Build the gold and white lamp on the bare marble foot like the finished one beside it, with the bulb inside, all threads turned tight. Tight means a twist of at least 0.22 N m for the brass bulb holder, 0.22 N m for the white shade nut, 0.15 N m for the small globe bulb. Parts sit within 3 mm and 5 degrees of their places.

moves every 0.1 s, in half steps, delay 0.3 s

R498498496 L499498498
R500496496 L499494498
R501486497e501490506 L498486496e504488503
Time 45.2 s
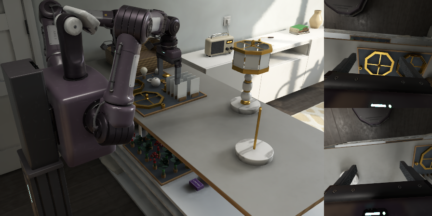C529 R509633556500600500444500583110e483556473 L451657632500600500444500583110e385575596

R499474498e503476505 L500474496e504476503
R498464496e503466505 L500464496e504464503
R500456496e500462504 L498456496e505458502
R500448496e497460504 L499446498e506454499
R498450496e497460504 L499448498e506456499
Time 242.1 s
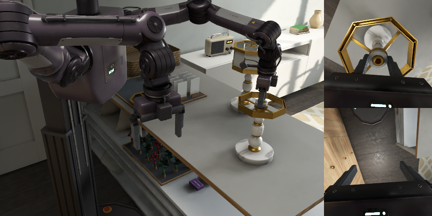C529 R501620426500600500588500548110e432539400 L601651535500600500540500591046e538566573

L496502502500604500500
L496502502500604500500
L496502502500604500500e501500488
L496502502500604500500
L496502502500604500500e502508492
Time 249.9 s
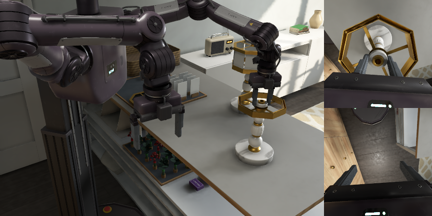C529 R501621426500600500588500548110e432539400 L601652535500600500600500501046e537562572

L496500502500604500500e502508495
L496500502500604500500e502508492
L496500502500604500500e501506490
L495500503500604500500e502506492
L495500503500606500500e502508492
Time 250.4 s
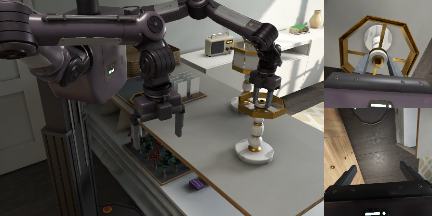C529 R501620426500600500588500548110e432539400 L601652535500600500555500417046e537561572

L495500503500604500500e502508492
L495500503500604500500e501504490
L496500502500604500500e501506490
L496500502500604500500e501508490
L496500502500604500500e501506490
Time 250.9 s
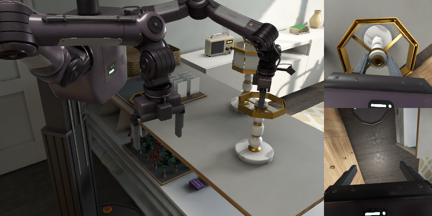C529 R501621426500600500588500548110e432540400 L601652535500600500460500409046e537561572

L496500502500604500500e502508492
L496500502500604500500
L496500502500606500500e500502491
L496500502500604500500
L496500502500600500500
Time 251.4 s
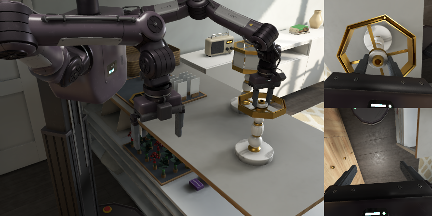C529 R501620426500600500588500548110e432539400 L601652535500600500401500484046e537562572

L496500502500568500500
L496500502500526500500
L496500502500506500500
hold
L496500502500500500510
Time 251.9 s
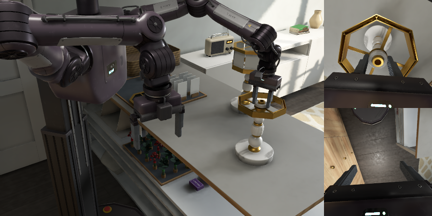C529 R501620426500600500588500548110e432539400 L601652535500600500426500567046e536559570

hold
hold
hold
hold
hold
L497496504500496500500
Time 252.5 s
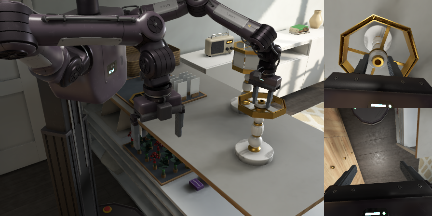C529 R501620426500600500588500548110e432539400 L601652535500600500427500569053e536559570

L497496504500464500500
L498498501499424498500
L496500502500402500500
L497500504500396500500
L498498501500396500500
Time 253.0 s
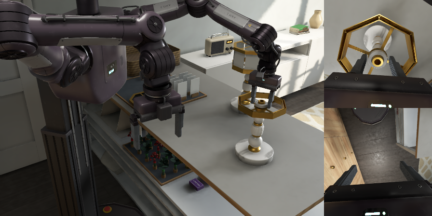C529 R501620426500600500588500548110e432539400 L601652535500600500415500553056e537559571

L496498502500398500500
L496498502500398500500
L497498504500398500500e503514496
L496500502500398500500
L496498502500396500500e501504493
